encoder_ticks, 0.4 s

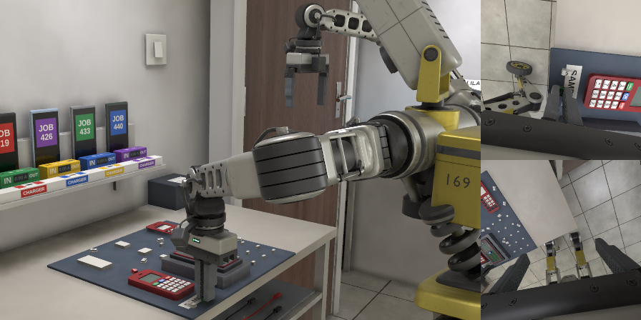R joints 134 17 -102 83 -49 98 -116, 401 -44 332, 0 0 -100, 0 -100 0, 110. L joints 74 111 -92 132 83 -73 117, 228 424 23, 0 0 -100, 99 10 0, 7. Torso joints 287. Base. Camera -486 1020 466, 71 -67 -20, -68 -73 2
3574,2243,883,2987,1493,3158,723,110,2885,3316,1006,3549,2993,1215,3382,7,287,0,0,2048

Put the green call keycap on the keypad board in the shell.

3574,2243,883,2987,1493,3158,722,110,2904,3302,1072,3558,3040,1147,3407,5,287,0,0,2048
